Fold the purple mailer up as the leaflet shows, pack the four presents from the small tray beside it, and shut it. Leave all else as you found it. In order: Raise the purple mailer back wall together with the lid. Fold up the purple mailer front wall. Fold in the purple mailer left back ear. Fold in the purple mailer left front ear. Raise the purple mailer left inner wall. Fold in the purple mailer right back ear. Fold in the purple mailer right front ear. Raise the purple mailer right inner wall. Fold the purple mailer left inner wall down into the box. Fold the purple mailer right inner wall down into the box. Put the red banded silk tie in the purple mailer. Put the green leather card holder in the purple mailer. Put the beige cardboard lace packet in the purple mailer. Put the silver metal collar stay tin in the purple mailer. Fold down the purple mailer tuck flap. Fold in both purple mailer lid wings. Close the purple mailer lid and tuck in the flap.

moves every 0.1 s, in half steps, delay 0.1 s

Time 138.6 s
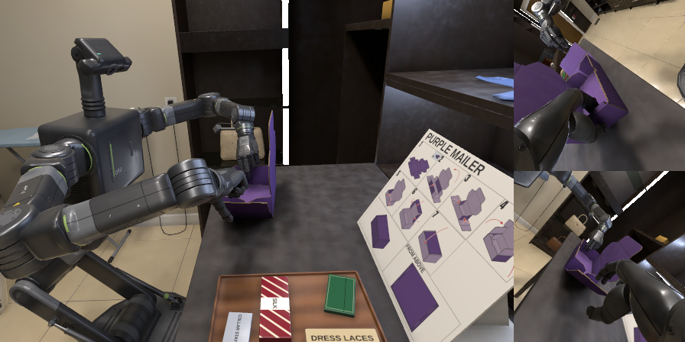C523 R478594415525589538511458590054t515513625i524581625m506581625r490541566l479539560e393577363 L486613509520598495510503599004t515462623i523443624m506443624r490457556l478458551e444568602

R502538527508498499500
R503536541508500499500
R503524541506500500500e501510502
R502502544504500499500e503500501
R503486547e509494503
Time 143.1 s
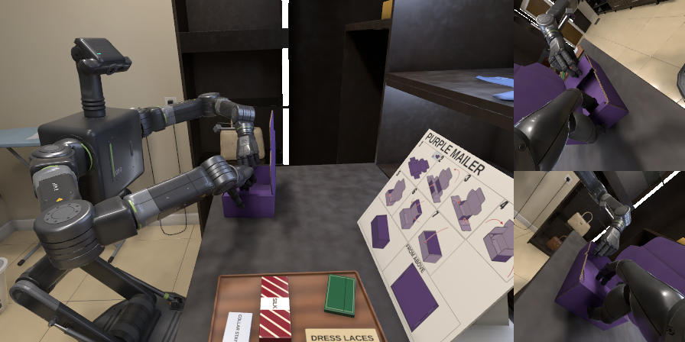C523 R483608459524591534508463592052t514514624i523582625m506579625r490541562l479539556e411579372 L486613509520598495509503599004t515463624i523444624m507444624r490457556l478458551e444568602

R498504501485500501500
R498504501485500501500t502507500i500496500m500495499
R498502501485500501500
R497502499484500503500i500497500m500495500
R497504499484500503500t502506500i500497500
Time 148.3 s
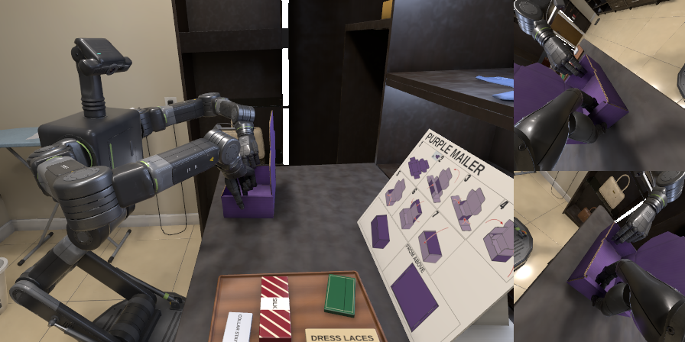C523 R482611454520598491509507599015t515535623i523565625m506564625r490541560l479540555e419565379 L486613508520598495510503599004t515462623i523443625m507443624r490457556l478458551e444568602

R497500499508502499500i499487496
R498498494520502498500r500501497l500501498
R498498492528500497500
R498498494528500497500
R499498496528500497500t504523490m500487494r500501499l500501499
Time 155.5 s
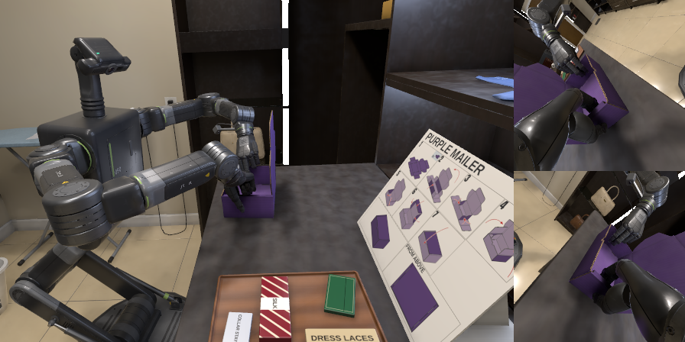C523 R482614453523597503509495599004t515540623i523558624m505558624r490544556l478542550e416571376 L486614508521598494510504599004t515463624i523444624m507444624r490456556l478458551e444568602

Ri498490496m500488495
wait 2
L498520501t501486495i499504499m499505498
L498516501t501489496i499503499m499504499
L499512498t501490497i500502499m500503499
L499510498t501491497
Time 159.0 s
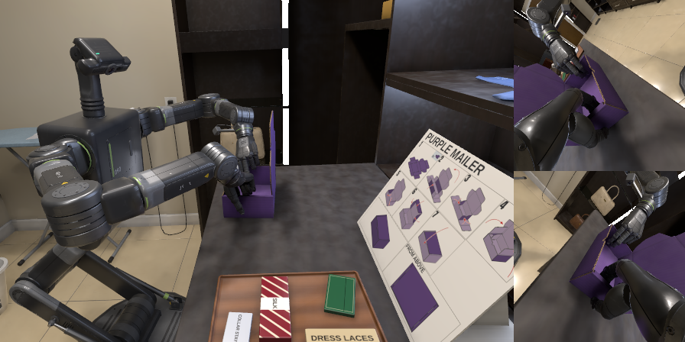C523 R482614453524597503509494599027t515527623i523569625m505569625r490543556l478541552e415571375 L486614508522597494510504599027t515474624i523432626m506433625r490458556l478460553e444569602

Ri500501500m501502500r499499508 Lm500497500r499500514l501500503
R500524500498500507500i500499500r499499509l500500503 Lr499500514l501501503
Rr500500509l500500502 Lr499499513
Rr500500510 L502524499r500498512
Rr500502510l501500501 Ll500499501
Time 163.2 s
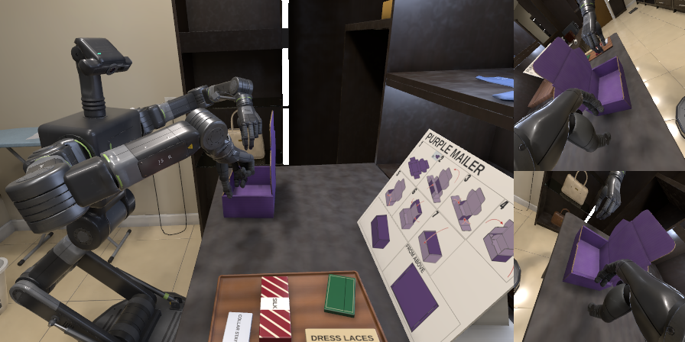C523 R479592439505600504542494591041t515519624i523575625m506575625r490541567l479539559e407560371 L484591529498600491470508595041t515481624i523426626m506425625r490460566l478461560e431562614

R493494458504528513500 L495490554494470521500e468508525
R493490458504528513500 L495488554494470521500e468508523
R491492461506528513500 L495490556494470521500e467506521
R491492461506528513500e487498492 L495490556494470519500e465504522
R491492459504530513500 L495490556494470519500
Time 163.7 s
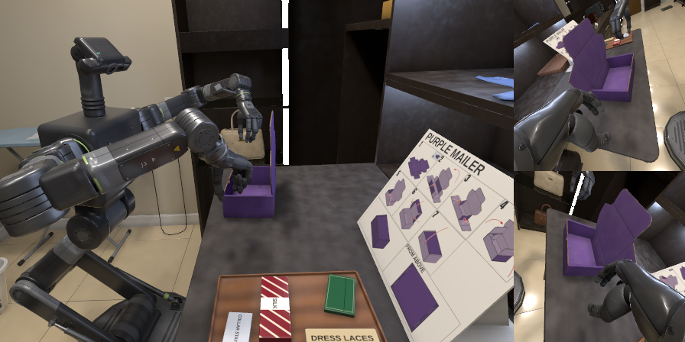C523 R477590429495600508564497577041t515519624i523575625m506575625r490541567l479539559e400560367 L483588543484597483445505583041t515481624i523426626m506425625r490460566l478461560e422563621

R492492463504528513500 L493490551495472518500
R494494475502518508500 L496492533498482513500
hold
R497500499500500500500 L498498501
hold
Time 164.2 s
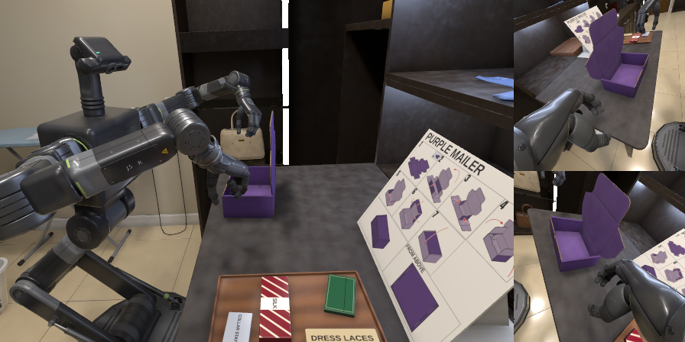C523 R475589422489599513577500564041t515519624i523575625m506575625r490541567l479539559e396560365 L482586553476594476430500571041t515481624i523426626m506425625r490460566l478461560e416564624

hold
B504498503
B514494510
B525489518
B529487521
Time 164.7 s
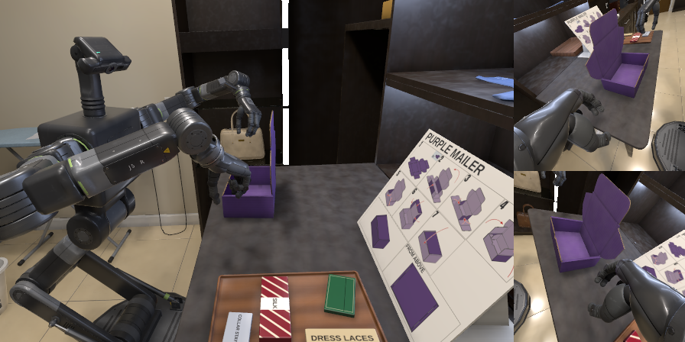C523 R477588423489599513576500565041t515519624i523575625m506575625r490541567l479539559e399560365 L482586553476594476429500570041t515481624i523426626m506425625r490460566l478461560e417564623

B522490516
hold
hold
hold
hold
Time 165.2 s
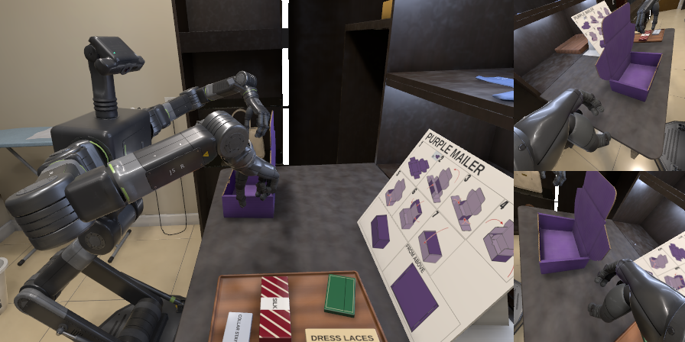C523 R490589421488598513573500568041t515519624i523575625m506575625r490541567l479539559e413560361 L489587552477594475426499568041t515481624i523426626m506425625r490460566l478461560e419564621

hold
hold
R503500497
hold
hold
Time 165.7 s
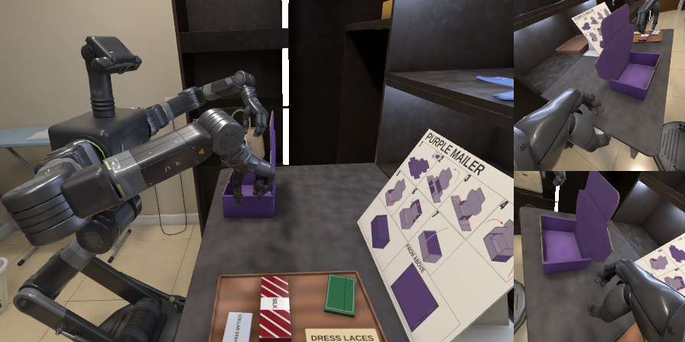C523 R489589422488598512573500568041t515519624i523575625m506575625r490541567l479539559e413560361 L489587553477594475426500567041t515481624i523426626m506425625r490460566l478461560e419564621

hold
hold
Rt500497500i500504501m500497498
Rt500488501i498514502m499483489
Rt500478501i496522501m499472472
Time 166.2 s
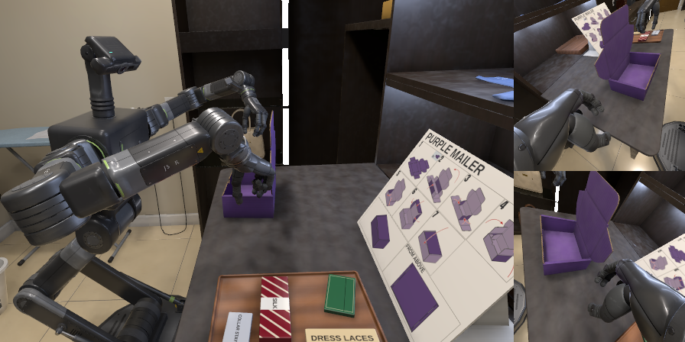C523 R489589422488599512573500568042t515518624i523576626m506574625r490541567l479539559e413560361 L488587553477594475426500567041t515481624i523426626m506425625r490460566l478461560e419564621

Rt500475499i493525498m499475461
Rt500481497i494517496m501486466
Rm501498480
Rm501498492
Ri499503499m500499494
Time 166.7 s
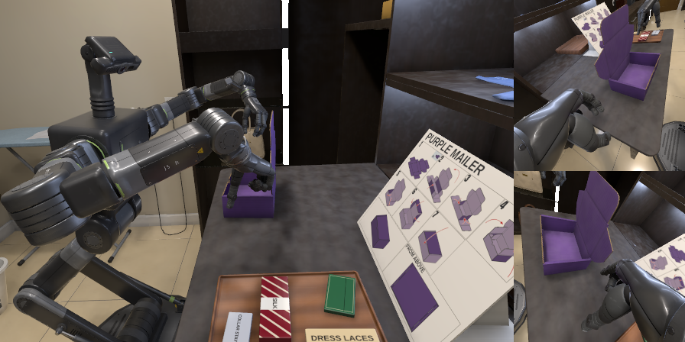C523 R489589422488599512573500568069t515490623i516602625m506544580r490541567l479539559e413560361 L488587553477594475426500567041t515481624i523426626m506425625r490460566l478461560e419564621

Rm500499496
hold
hold
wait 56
R505508464500516500500t500504501i500499500
R511518427500530500500t500512502i500494502
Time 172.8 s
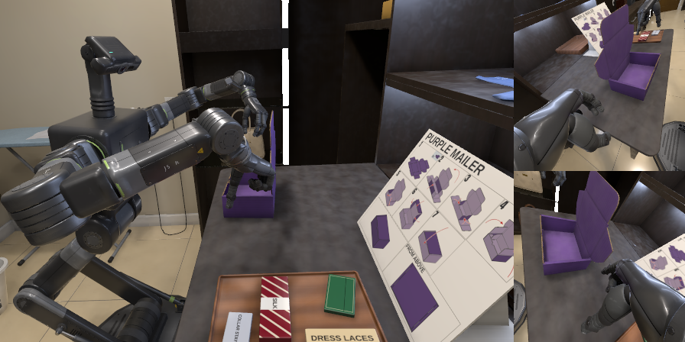C523 R489589422488599512573500568071t515488623i515605624m506544574r490541567l479539559e413560361 L488587553477594475426500567041t515481624i523426626m506425625r490460566l478461560e419564621

R515524403500538500500t500516501i500489501
R516524405500538500500i500485501
R516524407500540500500t500505501i500492501m500500499r500500499
R517524408499540498500t500501500i500501500m501500500
R515524409499538498500t500501500i500498500m500500501e468506488
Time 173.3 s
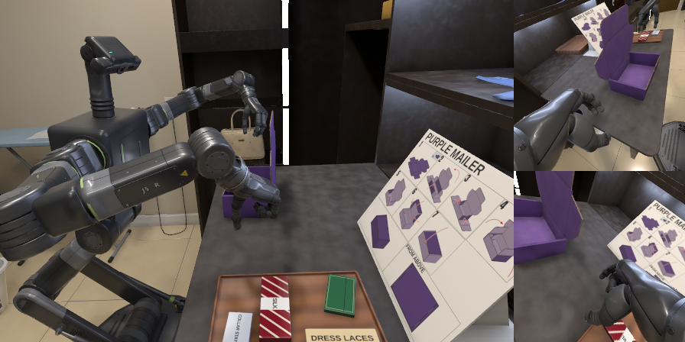C523 R493595401492598516590501543048t515504624i515590626m506544574r490541567l479539559e404564357 L488587553477594475426500567041t515481624i523426626m506425625r490460566l478461560e419564621

R514526407500538500500t500512499i500491500m500500499r500500499l500500499
R514532407500538500500t501523498i501478499m500500497r500500497l500500497
R517542410500538500500t500498500i500500499m499500500r499500500l500500501
R516556413498538499500t500491500i500506499m500500501r500500501l500500501
R513562424498534499500t500486501i500511500m500500502
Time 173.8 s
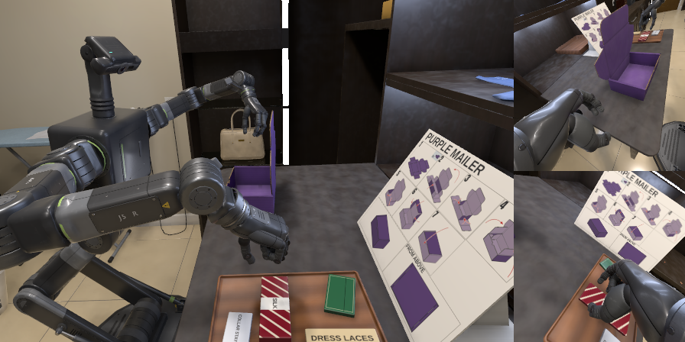C523 R498603378498598518599500511026t515519624i516577626m506543572r490540564l479539558e399566355 L488587553477594475426500567041t515481624i523426626m506425625r490460566l478461560e419564621

R506544453498520501500t500494500i500504500
R502516483500508500500
hold
hold
hold
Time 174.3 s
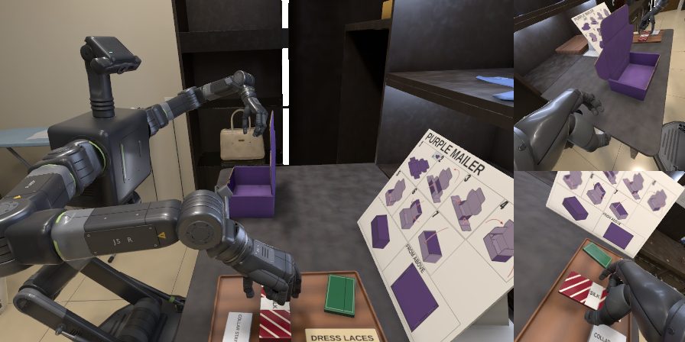C523 R500612367501598518600500495046t515505625i515588625m506543574r490541566l479539559e398569355 L488587553477594475426500567041t515481624i523426626m506425625r490460566l478461560e419564621

hold
R498508499
R499520498
R499524498
R500518500
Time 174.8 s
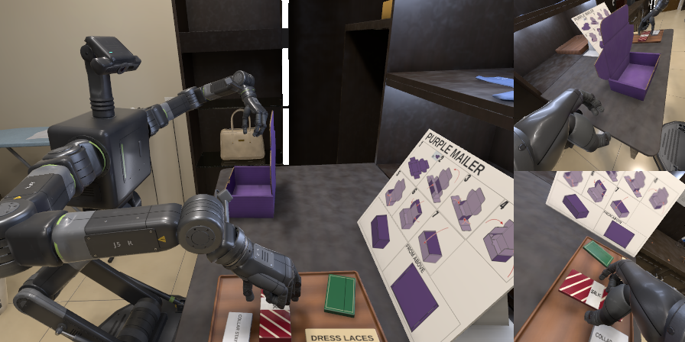C523 R500615367501598518600500495046t515505625i515588625m506543574r490541566l479539559e398569355 L488587553477594475426500567041t515481624i523426626m506425625r490460566l478461560e419564621

R498514501
R498514501
hold
R498502501
hold
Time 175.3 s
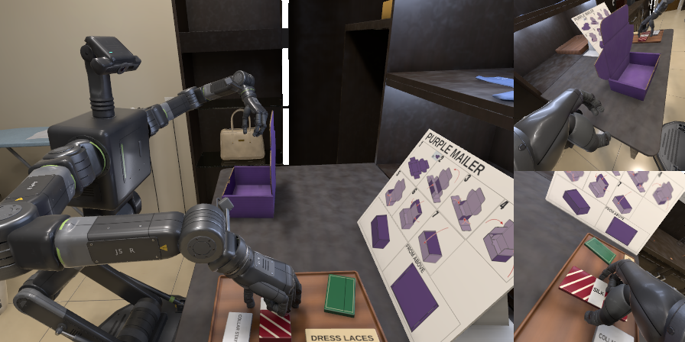C523 R500618367501598518600500495046t515505625i515588625m506543574r490541566l479539559e398570355 L488587553477594475426500567041t515481624i523426626m506425625r490460566l478461560e419564621

hold
Rt500504500i500495500
hold
Ri500495500
Rt500504500i500495500
Rt500504500i500495500
Ri500495500
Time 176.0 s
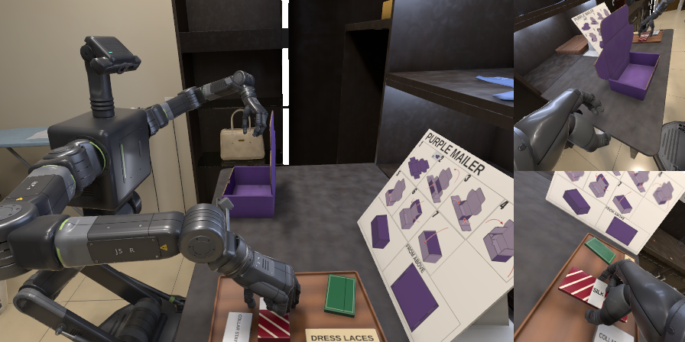C523 R500618367501598518600500495041t515507625i515582625m506543574r490541566l479539559e398570355 L488587553477594475426500567041t515481624i523426626m506425625r490460566l478461560e419564621

Rt500504500i500495500
Rt500504500i500495500
Rt500504500i500495500
Rt500504500i499500500
Ri500496500
Rt500511499i501489498m500500497r500500498l500500498
Rt501517498i502483497r500500497
Rt501517498i502483497m500500497l501500497
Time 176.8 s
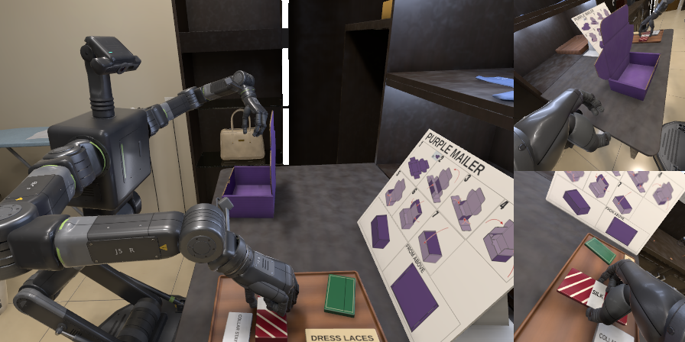C523 R500618367501598518600500495035t515511624i515577625m506544574r490541566l479539559e398570355 L488587553477594475426500567041t515481624i523426626m506425625r490460566l478461560e419564621

Rt501519498i502482497m500500497r500500497
Rm500500497r500500497l501501498
Rm500500497l501501498
Rm500500497r500500497l500500498
Rm500500497l500500498
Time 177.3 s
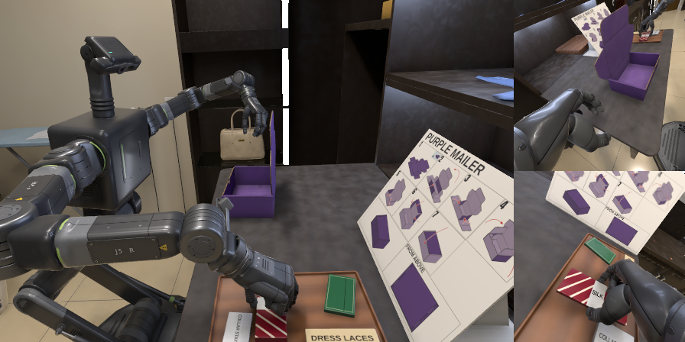C523 R500618367501598518600500495034t515511624i515576625m506544568r491540561l479540555e398570355 L488587553477594475426500567041t515481624i523426626m506425625r490460566l478461560e419564621

R498498501m500500497r499500497l500500498
R498486501
R497468505m500501498r500501498l500501498
R493442529e496482499
R486426557e496474499
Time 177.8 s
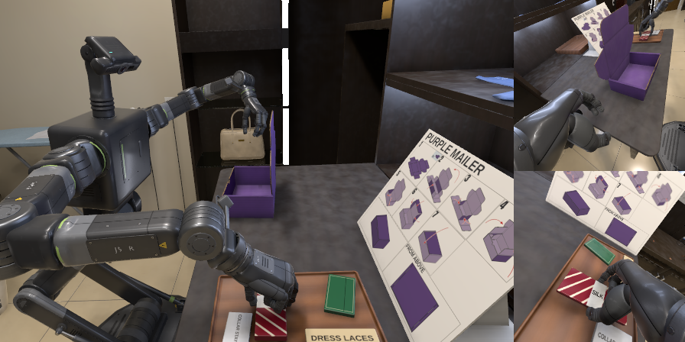C523 R500616367501598518600500495034t515511624i515576625m506544565r490540558l479540552e398570355 L488587553477594475426500567041t515481624i523426626m506425625r490460566l478461560e419564621

R477428583m500501499r499501499l500501499e492480500
R470442595500502500500
R465460603
R464472605500502500500r500502499
R461480608
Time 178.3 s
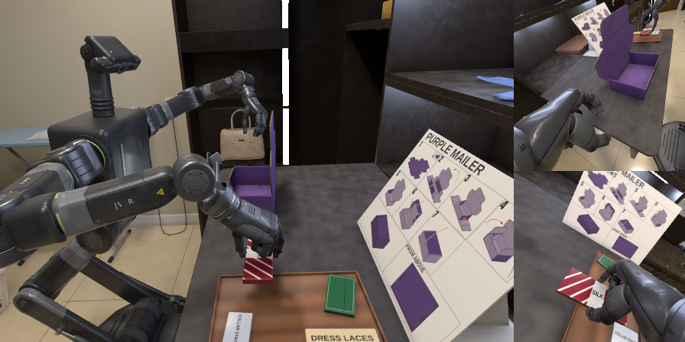C523 R495601387501598517600500494035t515511624i515576625m506545563r490542556l478542551e396566355 L488586553477594475426500567041t515481624i523426626m506425625r490460566l478461560e419564621

R461480608
R461480608e521482509
R461480608e528474511
R463480607501502502500
R465482609
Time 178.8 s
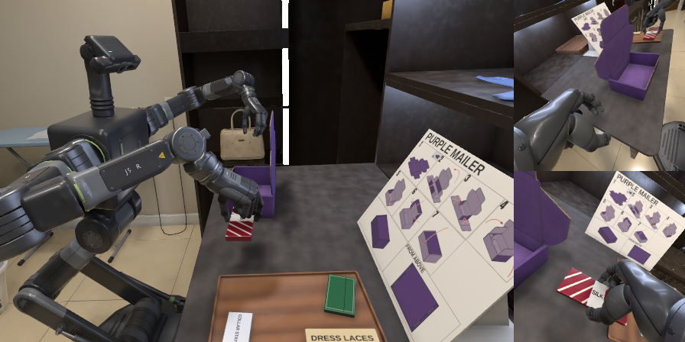C523 R485596414502599517600500493035t515511624i515576625m506545563r490543556l478542551e400562356 L488586553477594475426500567041t515481624i523426626m506425625r490460566l478461560e419563621

R478484610
R491490612
R506494614e592460556
R516500612e592460566
R521500610e591464575
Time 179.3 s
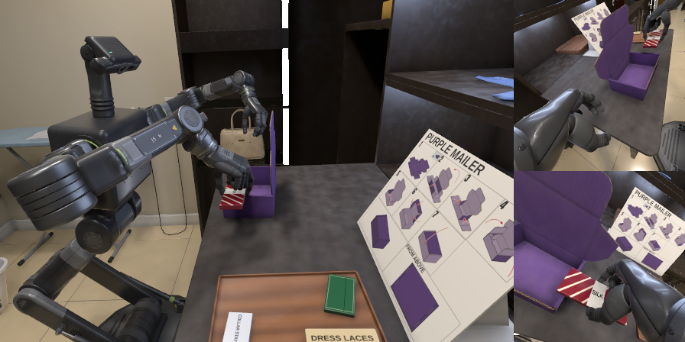C523 R480594442501599517600500492035t515511624i515576625m506545563r490543556l478542551e418554365 L488587553477594475426500567041t515481624i523426626m506425625r490460566l478461560e419564621

R521500610502500499500e586472582
R521500610e582478590
R521506608e575482596
R520520596
R517540578
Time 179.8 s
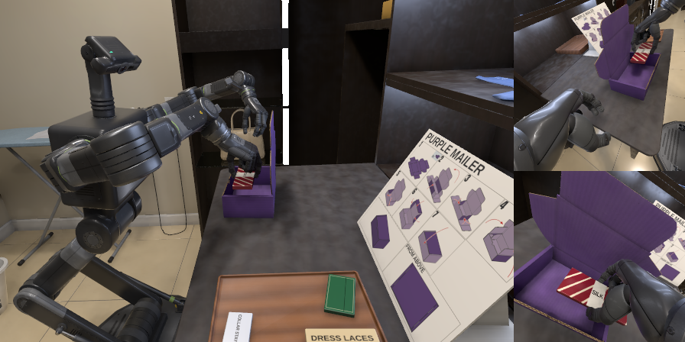C523 R486595470501599517600501492035t515511624i515576625m506545563r490543556l478542551e439547387 L488587553477594475426500567041t515481624i523426626m506425625r490460566l478461560e419564621

R508562545
R502574514
R497578497e513540503
R497574495e511536501
R498552499e509528504
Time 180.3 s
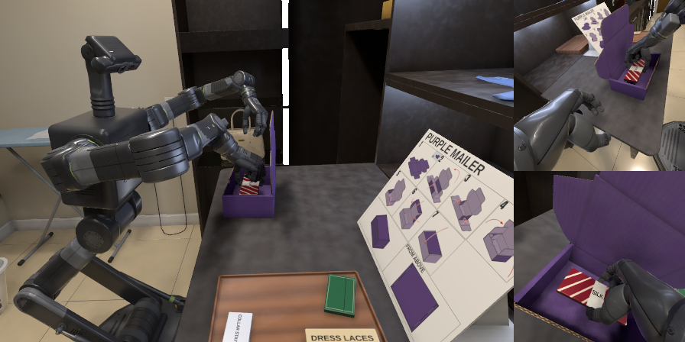C523 R489610481501598517600501492035t515511624i515576625m506545563r490543556l478542551e448553397 L488587553477594475426500567041t515481624i523426626m506425625r490460566l478461560e419564621

R498530499e505516505
R499512498
hold
hold
hold
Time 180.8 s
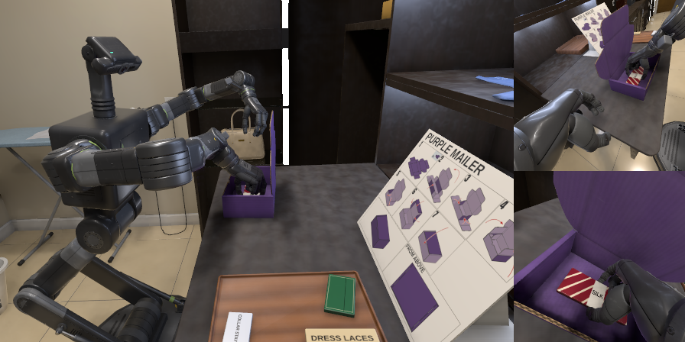C523 R489619481501598517600500492035t515511624i515576625m506545563r490543556l478542551e449557397 L488587553477594475426500567041t515481624i523426626m506425625r490460566l478461560e419564621

hold
R498496499
R497496497
R497494497
R497496497
hold
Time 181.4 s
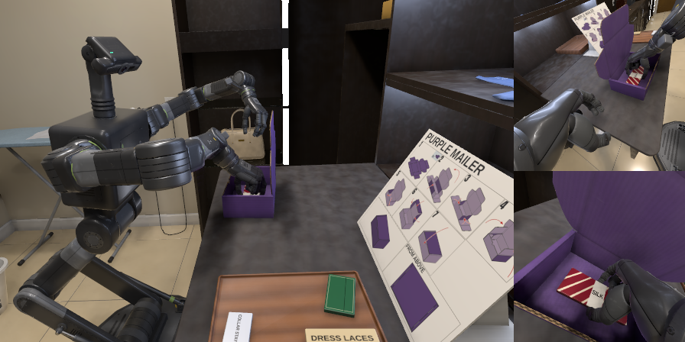C523 R489618481501598518600500492035t515511624i515576625m506545563r490543556l478542551e449557397 L488587553477594475426500567041t515481624i523426626m506425625r490460566l478461560e419564621

hold
Rt501514499i501487498
Rt500505500i500495500
Rt500499500i500501500
Rt500499500i500501500
Rt500498500i500502500
Rt500498500i500502500
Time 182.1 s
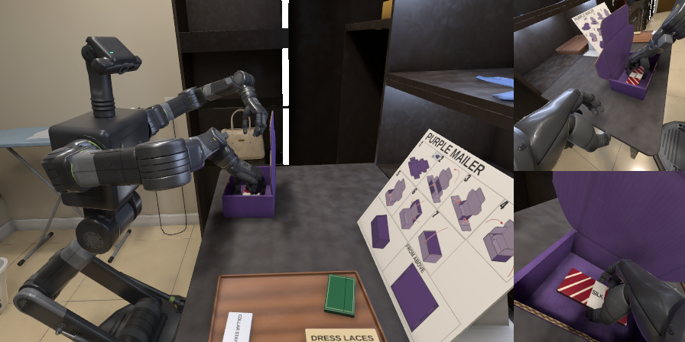C523 R489618481501598518600500492037t515510624i515578626m506545563r490543556l478542551e449557397 L488587553477594475426500567041t515481624i523426626m506425625r490460566l478461560e419564621

Rt500495500i500507500m500499502r500499501l500499501
Rt500495500i500509500m500499505r500499502l501497503
Rt500498500m500500506r500498506l500499504
Rm500500506r500499504l500499503
Rt500501500m500500505r500498506l500500506
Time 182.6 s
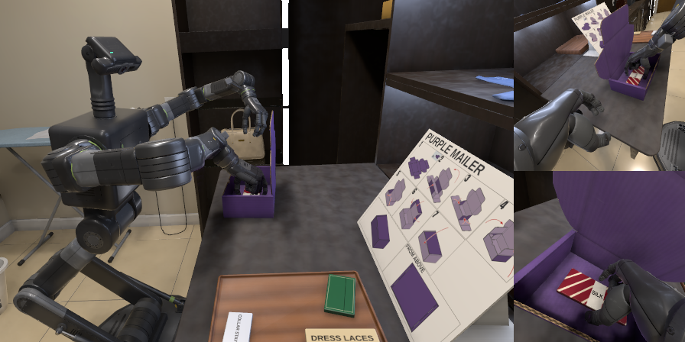C523 R489618481501598518600500492046t515505625i515587626m506544567r490542558l478540553e449557397 L488587553477594475426500567041t515481624i523426626m506425625r490460566l478461560e419564621

Rt500501500m500499505r500499505l501499504
R498494499l501500504
R497472497r500500502
R497444495r500500501l500500501
R494416485
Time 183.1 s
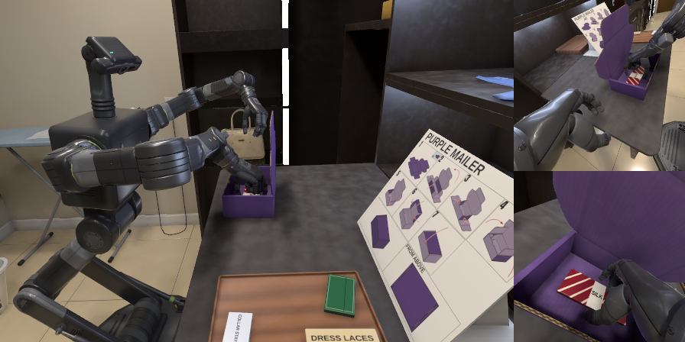C523 R489617481501598518600500492045t515506624i515587626m506544574r490540565l479539559e449556397 L488587553477594475426500567041t515481624i523426626m506425625r490460566l478461560e419564621

R491402473500502500500e471450479
R486410450e458454458
R480432427500504500500
R478460404500506500500
R480478394500506500500
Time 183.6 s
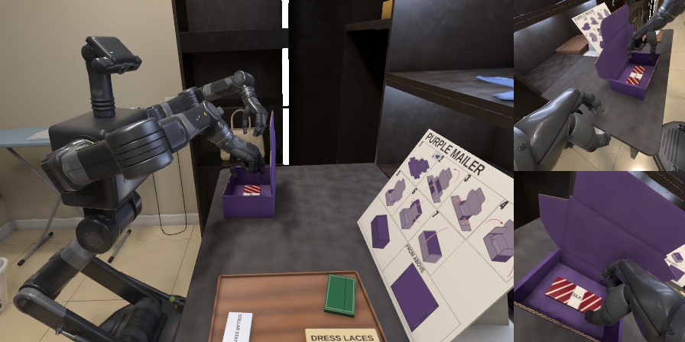C523 R486596472502598518600500490045t515506624i515587626m506544574r490540566l478539559e440547388 L488587553477594475426500567041t515481624i523426626m506425625r490460566l478461560e419564621

R488492387498506501500
R501498388498508501500e429522430
R521504395e437522444
R541506400500506500500e449522458
R553512405500506500500
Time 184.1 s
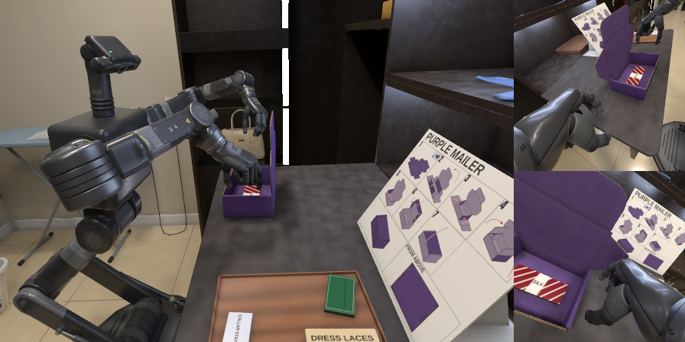C523 R486594444503598517599500485045t515506624i515587626m506544574r490540566l478539559e423551369 L488586553477594475426500567041t515481624i523426626m506425625r490460566l478461560e419564621

R559510405500506500500
R559512405500506500500
R559512405500506500500
R558510408499506498500
R560510407499506498500
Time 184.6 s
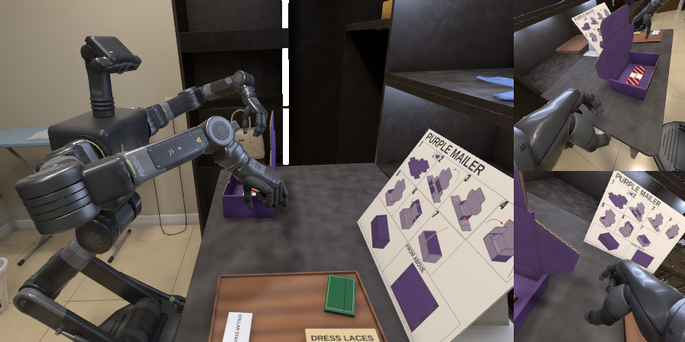C523 R501597421503598517598501480045t515506624i515587626m506544574r490540566l478539559e417558364 L488587553477594475426500567041t515481624i523426626m506425625r490460566l478461560e419564621

R560510407499506498500e504504499
R560512407499506498500
R559512410499506498500
R557516410500506500500
R557524412498506499500
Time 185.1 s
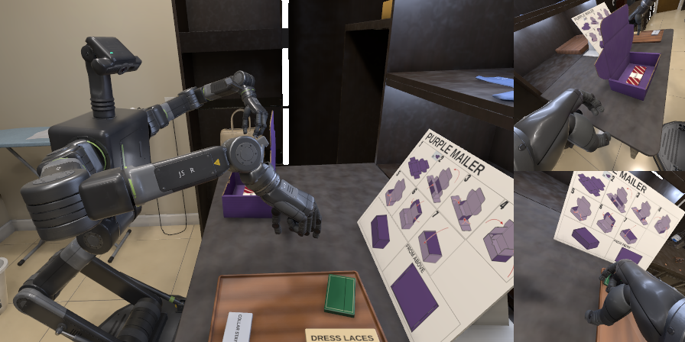C523 R517601397504598517597500475045t515506624i515587626m506544574r490540566l478539559e418560364 L488587553477594475426500567041t515481624i523426626m506425625r490460566l478461560e419564621

R555534413498506499500
R554544417
R550546422499504498500
R531530452
hold
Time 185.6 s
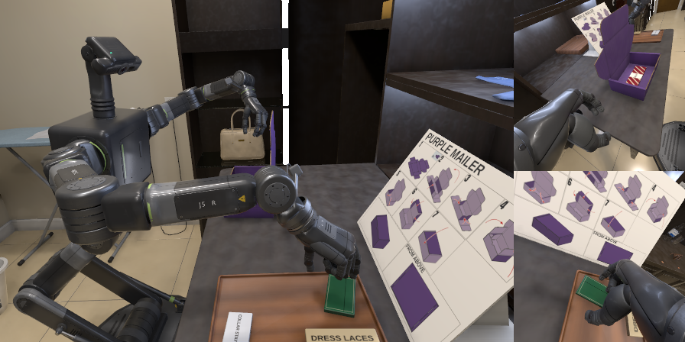C523 R531610376504598517596501472045t515506624i515587626m506544574r490540566l478539559e427566369 L488587553477594475426500567041t515481624i523426626m506425625r490460566l478461560e419564621

hold
R496496501
hold
R500506500
R501516502e505498503
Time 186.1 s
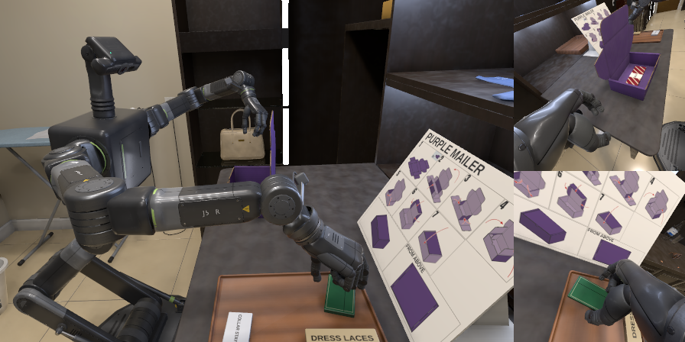C523 R533611373505599516596500471045t515506624i515587626m506544574r490540566l478539559e428567370 L488586553477594475426500567041t515481624i523426626m506425625r490460566l478461560e419564621

R501522504e503500503
R499518502e504508501
R498518501e504510501
R498516499
R498512501
